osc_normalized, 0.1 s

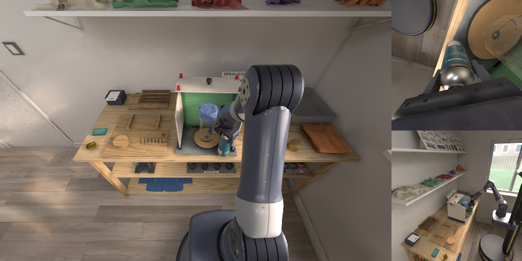R 526 -13 135, 11 -13 -99, 75 66 0, 71. Base. Head 0 49. Camera 20 154 786, 66 0 -75, 0 -100 0

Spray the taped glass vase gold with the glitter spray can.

[0.000, -0.001, -0.011, 0.000, 0.000, 0.000, -0.46, 0.000, 0.000, 0.000, 0.000, 0.000]
